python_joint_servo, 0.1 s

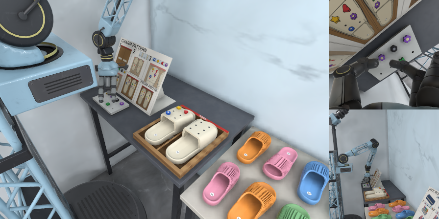R joints -8 64 36 127 96 -35 61, 385 271 831, -9 -12 -99, -60 -78 15, 26, tips 0 -26 158, 30 125 156, 0 23 160, -30 125 157. Torso joints 669. Camera -1 -584 1399, 53 59 -61, 75 -67 1
arm.servo_j([-0.134, 1.110, 0.621, 2.216, 1.668, -0.618, 1.072])
arm.gripper.move(0.026)
arm.move_thumb(0.000, -0.026, 0.158)
arm.move_index(0.030, 0.125, 0.156)
arm.move_middle(0.000, 0.023, 0.160)
arm.move_ring(-0.030, 0.125, 0.157)
torso.move(0.669)

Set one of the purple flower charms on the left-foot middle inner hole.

arm.servo_j([-0.141, 1.115, 0.616, 2.213, 1.649, -0.613, 1.083])
arm.move_thumb(0.000, -0.025, 0.158)
arm.move_index(0.030, 0.126, 0.157)
arm.move_middle(0.000, 0.024, 0.160)
arm.move_ring(-0.030, 0.124, 0.158)
